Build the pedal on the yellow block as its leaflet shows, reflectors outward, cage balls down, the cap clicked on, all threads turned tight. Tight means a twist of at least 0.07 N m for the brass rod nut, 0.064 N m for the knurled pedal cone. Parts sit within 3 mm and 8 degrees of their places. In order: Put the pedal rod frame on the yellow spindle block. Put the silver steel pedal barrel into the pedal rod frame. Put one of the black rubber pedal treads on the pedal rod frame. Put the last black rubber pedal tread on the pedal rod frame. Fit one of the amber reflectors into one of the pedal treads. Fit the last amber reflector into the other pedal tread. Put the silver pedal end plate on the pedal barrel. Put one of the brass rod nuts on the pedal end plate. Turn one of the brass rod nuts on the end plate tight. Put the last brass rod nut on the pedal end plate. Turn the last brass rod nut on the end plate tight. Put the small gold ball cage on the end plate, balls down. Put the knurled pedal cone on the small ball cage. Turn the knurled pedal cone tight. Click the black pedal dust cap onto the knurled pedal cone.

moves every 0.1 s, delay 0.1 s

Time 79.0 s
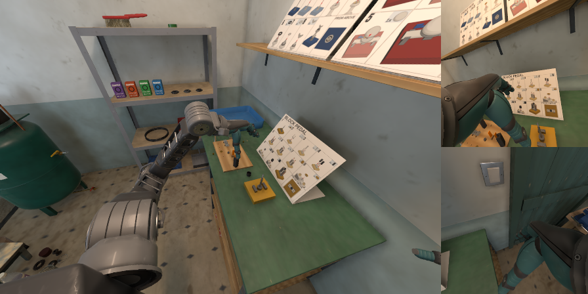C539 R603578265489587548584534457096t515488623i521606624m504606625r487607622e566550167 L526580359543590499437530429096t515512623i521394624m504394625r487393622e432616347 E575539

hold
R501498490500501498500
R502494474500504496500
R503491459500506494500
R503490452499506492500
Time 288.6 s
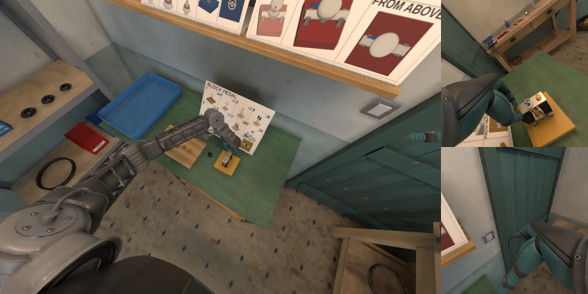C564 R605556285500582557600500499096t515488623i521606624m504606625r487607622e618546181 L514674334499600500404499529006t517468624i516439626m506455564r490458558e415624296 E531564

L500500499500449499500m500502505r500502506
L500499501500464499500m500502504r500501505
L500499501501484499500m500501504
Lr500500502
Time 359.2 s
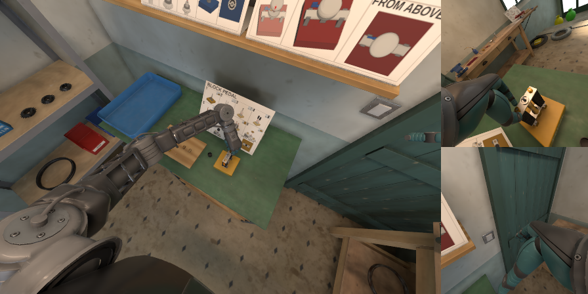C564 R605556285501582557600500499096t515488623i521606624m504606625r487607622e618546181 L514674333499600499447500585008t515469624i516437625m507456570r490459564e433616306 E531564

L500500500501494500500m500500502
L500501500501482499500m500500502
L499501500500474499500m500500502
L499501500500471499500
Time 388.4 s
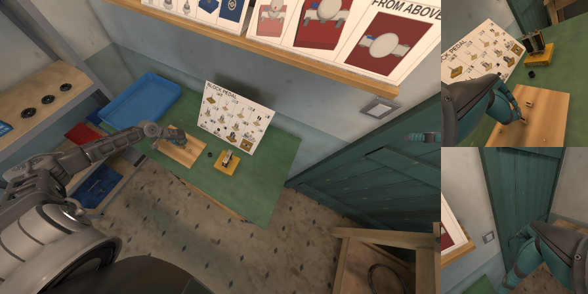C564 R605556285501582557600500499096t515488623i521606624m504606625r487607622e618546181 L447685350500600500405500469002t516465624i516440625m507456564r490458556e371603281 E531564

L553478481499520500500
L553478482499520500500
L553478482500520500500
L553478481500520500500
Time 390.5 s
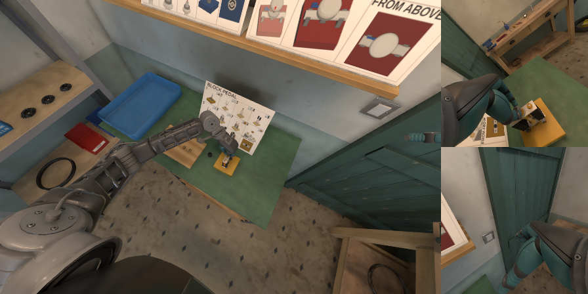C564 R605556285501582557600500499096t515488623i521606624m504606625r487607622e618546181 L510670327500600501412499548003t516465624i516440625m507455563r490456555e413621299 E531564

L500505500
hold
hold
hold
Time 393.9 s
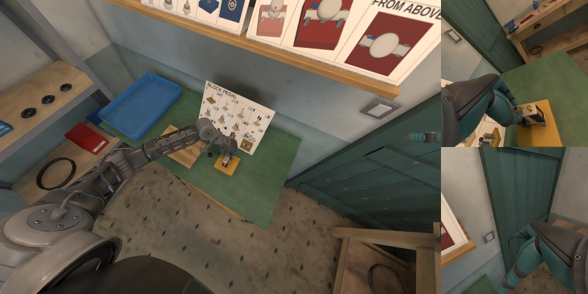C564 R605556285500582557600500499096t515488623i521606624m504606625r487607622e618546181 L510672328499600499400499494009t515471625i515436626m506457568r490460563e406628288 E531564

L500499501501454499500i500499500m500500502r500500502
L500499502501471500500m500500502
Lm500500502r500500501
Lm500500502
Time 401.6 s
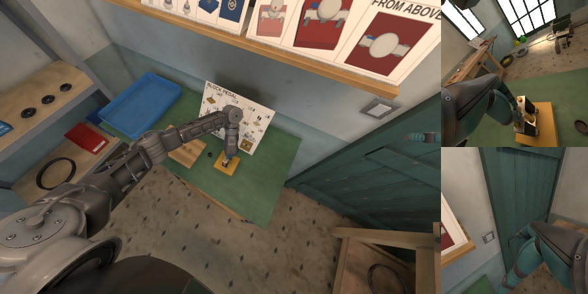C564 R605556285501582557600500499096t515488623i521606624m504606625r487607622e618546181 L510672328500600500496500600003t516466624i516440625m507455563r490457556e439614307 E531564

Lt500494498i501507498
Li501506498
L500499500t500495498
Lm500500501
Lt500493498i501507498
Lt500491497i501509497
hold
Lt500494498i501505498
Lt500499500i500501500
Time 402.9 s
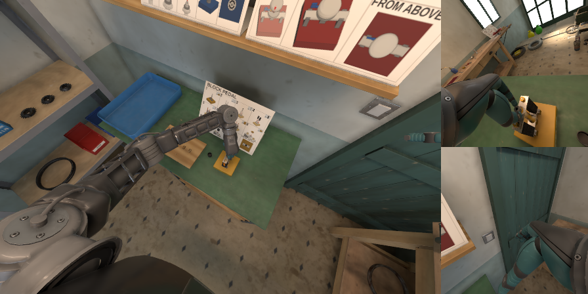C564 R605556285500582557600500499096t515488623i521606624m504606625r487607622e618546181 L510672328499600500456499590007t516469624i516438625m507455563r490457556e429618304 E531564

L499501500500443499500i500499500m500500502r500501502
L500501500500443499500r500502504
L500500500500444499500m500500502
L500500499500446499500t500501500i500499500m500501506r500501505e469513473
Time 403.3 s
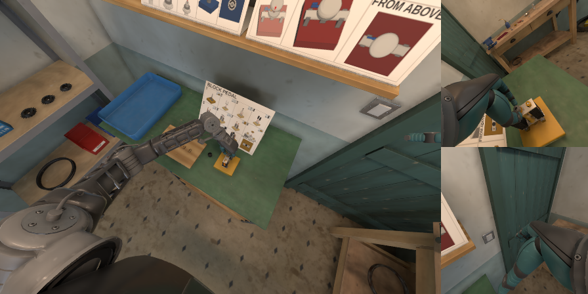C564 R605556285500582557600500499096t515488623i521606624m504606625r487607622e618546181 L510672328499600500404499527008t516469624i516437625m507455565r490459559e410624295 E531564

L500500499500448499500i499499500r500501505
L500501499501449499500m499500504r500500505e492520468
L501500500501451499500m499500502r500500503
L501499500501467499500m500500502
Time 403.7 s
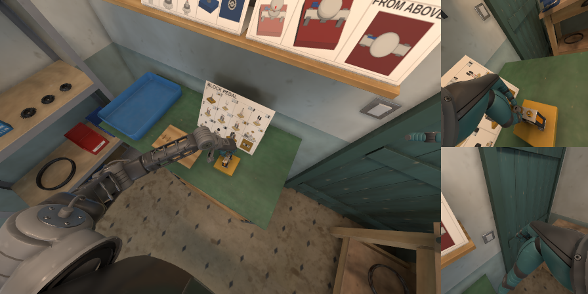C564 R605555285500582557600500499096t515488623i521606624m504606625r487607622e618546181 L510672328500600499412499453009t515470624i515436625m506456571r490460565e406632281 E531564

L500499501501487500500m500500502
Lm500500502
Lm500500502
L500501499500500500500
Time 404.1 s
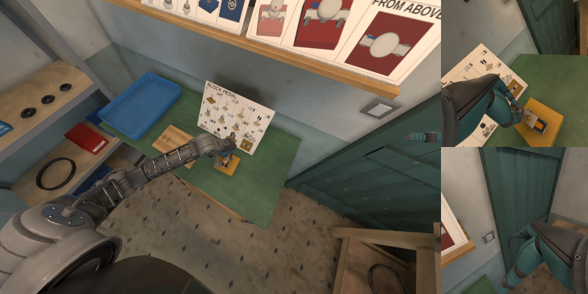C564 R605556285500582557600500499096t515488623i521606624m504606625r487607622e618546181 L510672328500600500417500443009t515470624i515436625m506456573r490460566e407634279 E531564

hold
Lt499497501i500503501
hold
L500501499500501500500t500499500i500502500
Lt500499500i500502500
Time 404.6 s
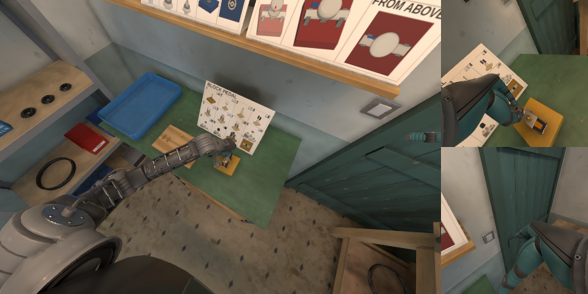C564 R605556285501582557600500499096t515488623i521606624m504606625r487607622e618546181 L510672328500600500418500443006t515468625i515438626m506456574r490460566e407634279 E531564

L500500500500511500500t500499500
L501500500500531501500
L500500501500546501500i500502499
L499500501500551500500e505479532
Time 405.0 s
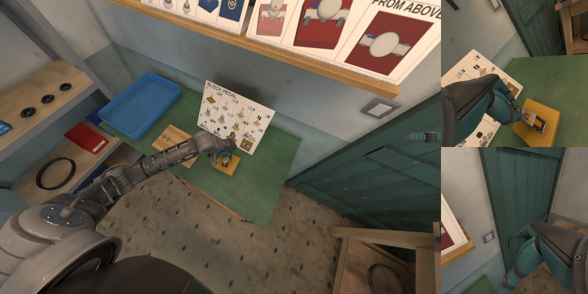C564 R605556285501582557600500499096t515488623i521606624m504606625r487607622e618546182 L510672328499600500407499463005t515467625i515439626m506456574r490460566e405630284 E531564

L500499500499552500500
L500499499499554500500
L500499501499556500500
L501499500499556500500i500502499
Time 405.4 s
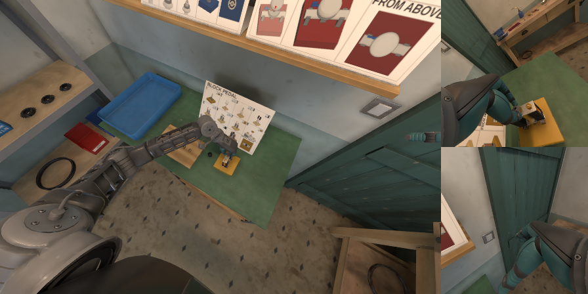C564 R605555285501582557600500499096t515488623i521606624m504606625r487607622e618546182 L510672328499600501408499539005t515467625i515439626m506456574r490460566e412622297 E531564

L501499500499557500500
L500499500499557501500i500502499
L500499500500551501500
L500499500500531501500t500499499
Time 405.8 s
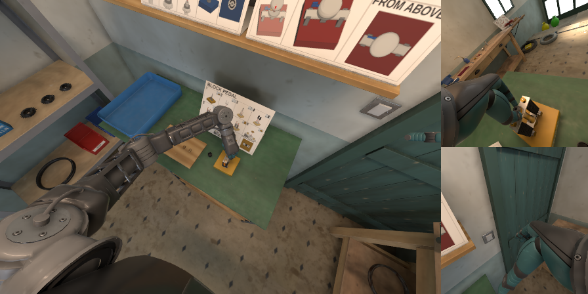C564 R605555285501582557600500499096t515488623i521606624m504606625r487607622e618546181 L510672327500600500478500598005t515468625i516440625m506456574r490460566e436615307 E531564

Li500502500
Lt500498499
Li500501500
Lt501494499i501504499m500500499r500500499
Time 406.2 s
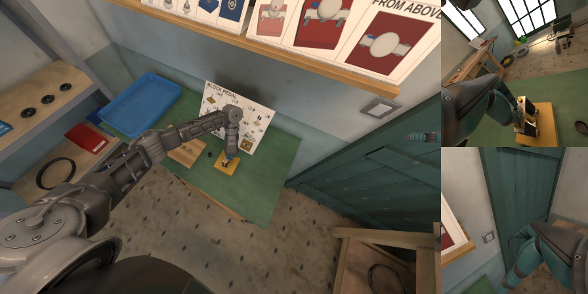C564 R605555285501582557600500499096t515488623i521606624m504606625r487607622e618546181 L510672327500600500496500600004t515467624i516440625m506456573r490460565e439614308 E531564

Lt501490497i501508497m500500497r500500497
L500501500t501491498
Lt501493498i501506498m500500497r500500497
Lt500493498m500500497r500500497
Li501506498m500500497
Lm500500497r500499497
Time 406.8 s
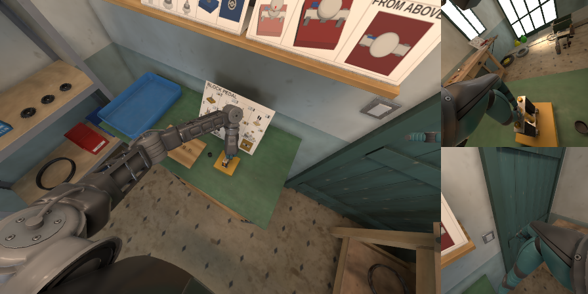C564 R605556285501582557600500499096t515488623i521606624m504606625r487607622e618546181 L510672327500600500496500600003t515466624i516440625m507456569r490459560e439614308 E531564

hold
Lt500497499i500503499m500500499r500500499
Lt500501500i500499500m500500502r500501502
L500501500500485500500t500502500i500498500m500500502
L500501500500462500500t500502500i500498500
L499501500500448499500
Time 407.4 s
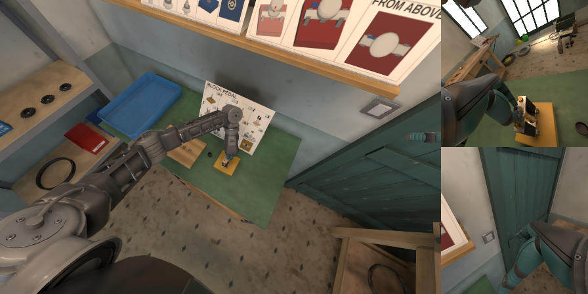C564 R605555285501582557600500499096t515488623i521606624m504606625r487607622e618546181 L511672328499600500479500598006t515468624i516439625m507456569r490460561e432616306 E531564

L499500500501444499500
L500500500501444499500t500502500i500499500m500500502r500500502
L500500501500444499500r500500503
L500499500500445499500i499499500r500500503e464511474
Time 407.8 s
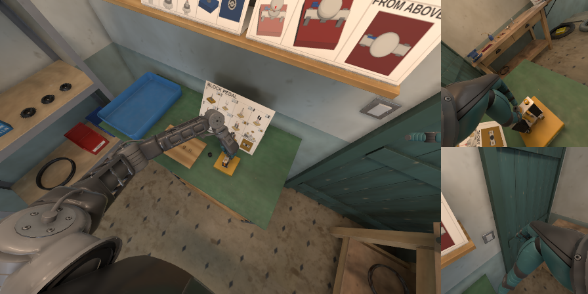C564 R605555285500582557600500499096t515488623i521606624m504606625r487607622e618546181 L510672328499600501414499550008t515470624i516438625m507456570r490460562e413622297 E531564

L500499500500447499500i499499500m500500502r500500502e477519466
L501499500501448499500e488524462
L501500500501448499500r500500501
L500499501501454499500m499501501r500500501
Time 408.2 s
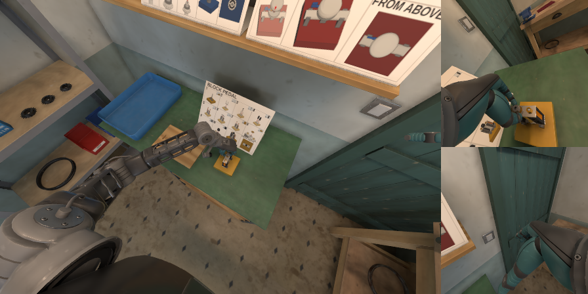C564 R605556285500582557600500499096t515488623i521606624m504606625r487607622e618546181 L510673328499600500404499474009t515470624i515436625m507456573r490460564e406631283 E531564

L500499501501473499500i500499500r500500501
Lm500500501r500500501
Lm500500501
hold
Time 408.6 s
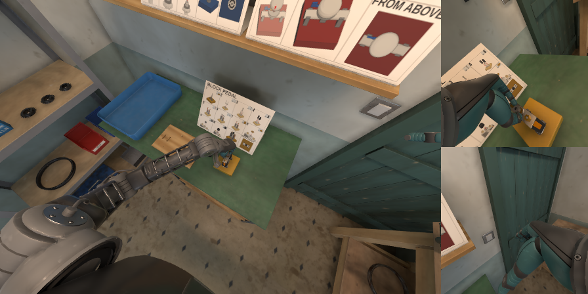C564 R605556285500582557600500499096t515488623i521606624m504606625r487607622e618546181 L510672328500600500418500443009t515470624i515436625m506456574r490460565e408635277 E531564

Lt500496500i500503500
hold
L500500500500501500500
L500500500
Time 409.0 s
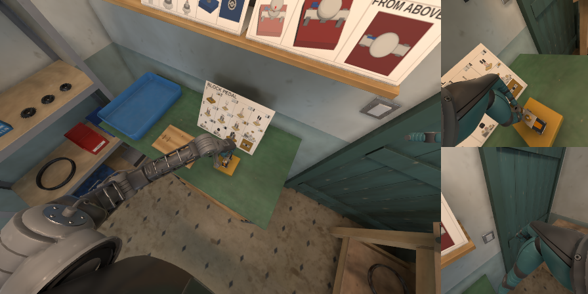C564 R605556285501582557600500499096t515488623i521606624m504606625r487607622e618546181 L510672328500600500417500444005t515467624i515438625m506456574r490460566e408635277 E531564

L500500500500507501500t501494498i501505498m500500498r500500498
L500500500500527501500t501490497i501509497m500500497r500500497
L500500500500545500500i501509497m500500497e493478532
L500500501499551500500i501508498m500500497r500500497
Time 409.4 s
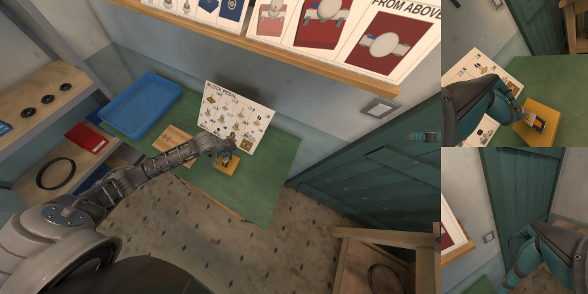C564 R605556285501582557600500499096t515488623i521606624m504606625r487607622e618546182 L510673328499600500408499460003t515465624i516440624m506456573r490460564e406632282 E531564

L500500500499553500500m500500497r500500497
L500500501499555500500m500500497e527486528
L500500500499556500500t500491497i501509497m500500497r500499497
L500499499499557500500
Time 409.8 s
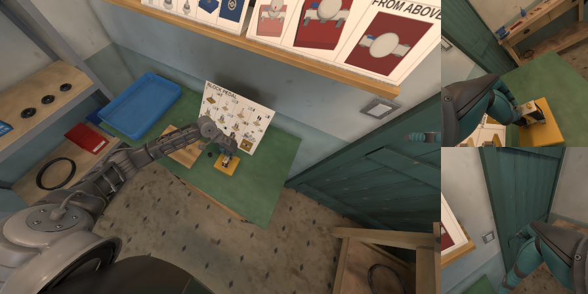C564 R605556285501582557600500499096t515488623i521606624m504606625r487607622e618546181 L510673328499600500411499546002t516465624i516440625m506456569r490460560e416623298 E531564

L500499500499558500500m500500497r500499497
L501500500500558500500
L501499500500553501500m500500497r500499498
L500499499500533501500
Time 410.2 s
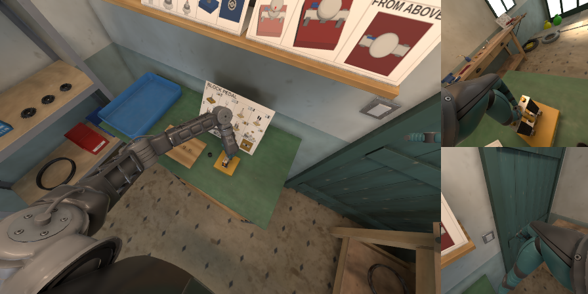C564 R605556285501582557600500499096t515488623i521606624m504606625r487607622e618546181 L510673328501600500477500597002t516465624i516440625m506456565r490458557e436616306 E531564

L500499499500512501500
Lt499491497m500499499r500499499
hold
Lt499494499i501505499m500499499
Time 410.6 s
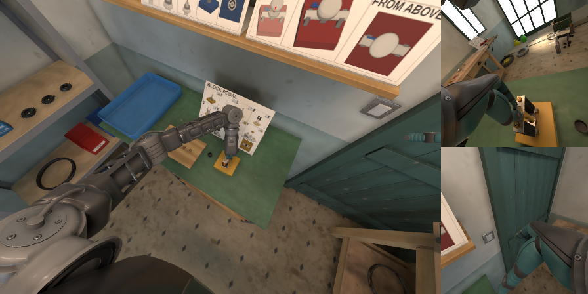C564 R605556285501582557600500499096t515488623i521606624m504606625r487607622e618546181 L510672328500600500496500600003t515465624i516440624m506455563r490457556e439615307 E531564

Lt499497500i500502500m500500501r500500501
Lt499497499m500501502r500501502
L501499499m500501503r500501503
Lt499497499r500501503
Lm500500502
Li500502499m500500502
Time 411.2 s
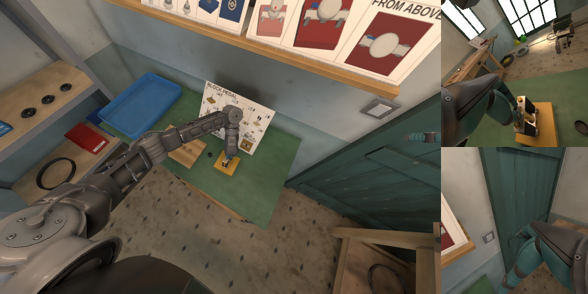C564 R605556285500582557600500499096t515488623i521606624m504606625r487607622e618546181 L510672327500600500496500600004t515467624i516440625m507456566r490458559e439615307 E531564

L500499500r500500501
Lt500498500i500501500
Lt500499500i500500501m500500499r500500499
L501500500500487500500t500502500i500498500r500500499
L500501500500465500500t500503500i500498500
L498501499500449500500
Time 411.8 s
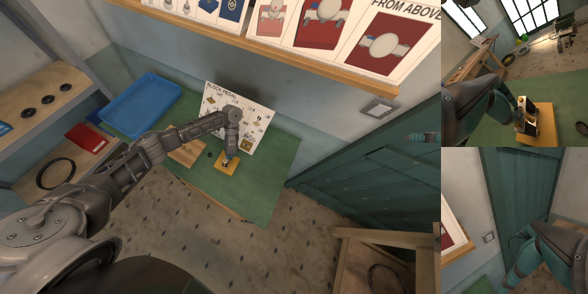C564 R605556285501582557600500499096t515488623i521606624m504606625r487607622e618546181 L511672327500600500481500598006t515468625i516439625m507456566r490458559e433617305 E531564

L498501500500444500500m500500501r500500501
L499500501500443499500i500499500m500500502r500501504
L500500501500443499500m500499504r500501505
L499500500500445499500i499499500m500499504r500501505
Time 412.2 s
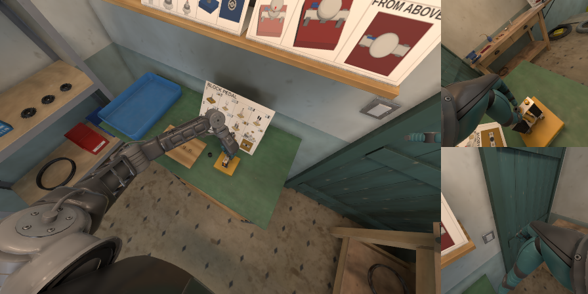C564 R605556285500582557600500499096t515488623i521606624m504606625r487607622e618546181 L510672328499600500415499552009t515470625i516437625m507456568r490459561e414624296 E531564

L500500500501447499500
L500500500501448499500m499500502
L500500500501448499500m499500502r500500501e494521468
L501500500501453499500
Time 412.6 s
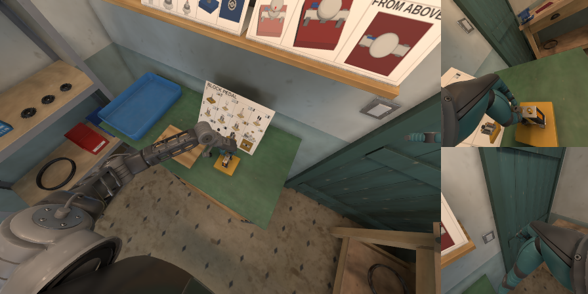C564 R605556285500582557600500499096t515488623i521606624m504606625r487607622e618546181 L510672328499600500401499485009t515470625i515436625m507455571r490460565e405627288 E531564

L501500500501471499500m500500502
L500499501
Lm500501501
Lm500501501
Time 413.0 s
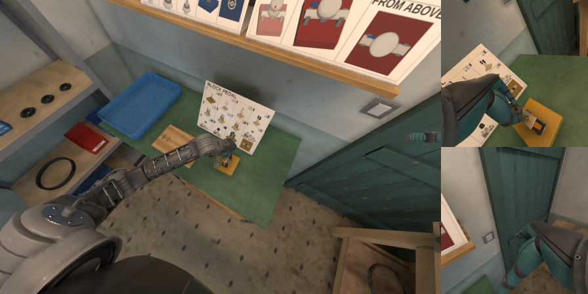C564 R605555285500582557600500499096t515488623i521606624m504606625r487607622e618546181 L510672328500600500418500443009t515470625i515436625m506456573r490460566e407634279 E531564

hold
hold
L500501500
L500502500
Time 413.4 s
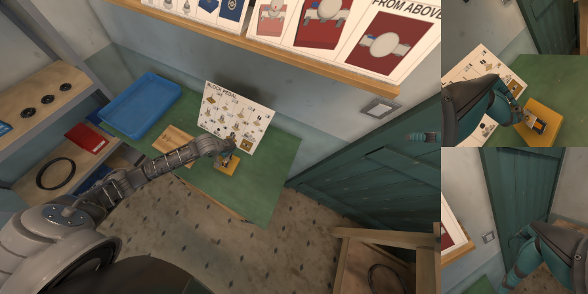C564 R605556285501582557600500499096t515488623i521606624m504606625r487607622e618546181 L510672328500600500418500443009t515470625i515436625m506457574r490460566e407634279 E531564

hold
hold
Lt500498500i500501500
L500499500499500500500t500496499i500503499
Lt500492498i501507498m500500498r500500498
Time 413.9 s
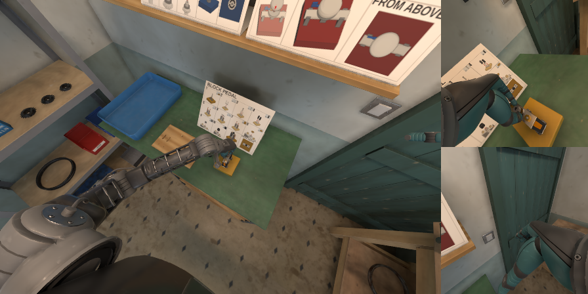C564 R605556285501582557600500499096t515488623i521606624m504606625r487607622e618546181 L510672328500600500417500443007t515469624i515437625m506457574r490460566e407634279 E531564

L500499501500501500500t500498500i500502500m500499500r500501500
L500500500500505500500t500495499i500504499m500500499r500500499
L500500500500522500500t501491498i501508498m500500497r500500497
L500501500500541501500t501490497i501509497
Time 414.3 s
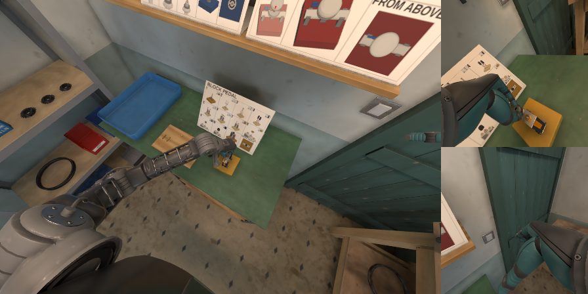C564 R605556285501582557600500499096t515488623i521606624m504606625r487607622e618546182 L510672328500600500410500456003t515466624i516440625m506456572r490460564e406631283 E531564

L499500501500550500500t501490497i501509497m500500497r500500497e501477533
L500500501499552500500i502510497m500500497r500500497
L500500501499553500500m500500497
L500499501499555499500t499491497m500500497r500499497
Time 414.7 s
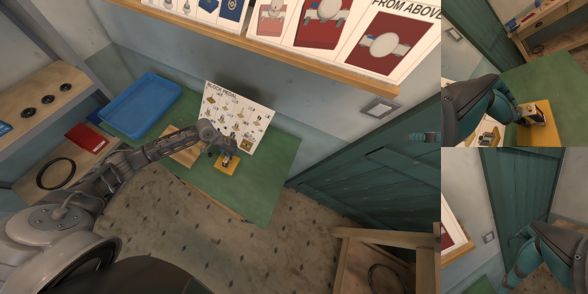C564 R605556285501582557600500499096t515488623i521606624m504606625r487607622e618546181 L510672328499600500405499531002t516465624i516440625m506456568r490460560e410623296 E531564

L500499500499557499500
L501500500499557500500i501509497m500500497r500499497
L501499500500557500500
L501499500500557500500t500492498m500500497r500499498
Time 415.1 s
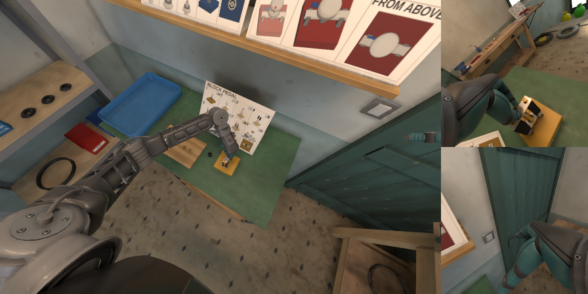C564 R605556285501582557600500499096t515488623i521606624m504606625r487607622e618546181 L510672328500600500451500587002t516465624i516440625m506456566r490458557e424619303 E531564

L501499500500541501500m500499498
Lr500499499
L500499500500504501500t498492498i501508498m500499499r500499500
Lt498493498i501506498
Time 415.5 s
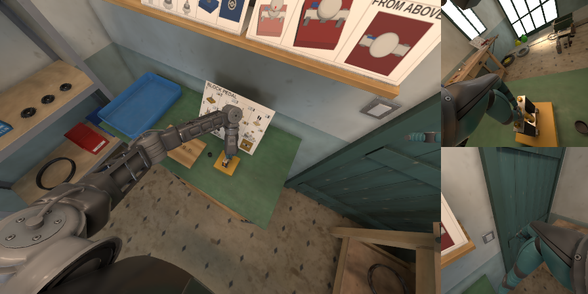C564 R605556285501582557600500499096t515488623i521606624m504606625r487607622e618546181 L510672328500600499496501600003t516465624i516440625m507455563r490457555e439614308 E531564

Lt498497499i500503499m500500501r500500501
Lt498498499i500503499m500501503r500501502
Lr500501503
Lt499497499m500501503r500501503
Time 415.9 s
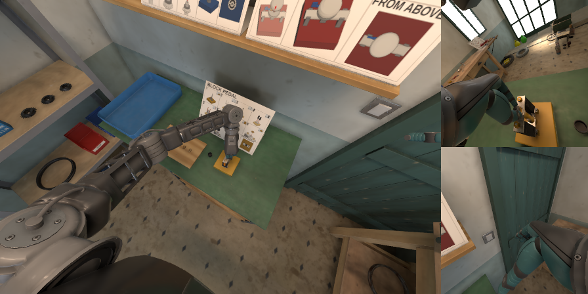C564 R605556285500582557600500499096t515488623i521606624m504606625r487607622e618546181 L510672328500600499496501600004t515466624i516439625m507456565r490458558e439614308 E531564

L501499500
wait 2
Lm500500501r500500501
L501499500500495500500t499499500i500502500
L501500499500476500500t500501500i500499500m500500499r500500499
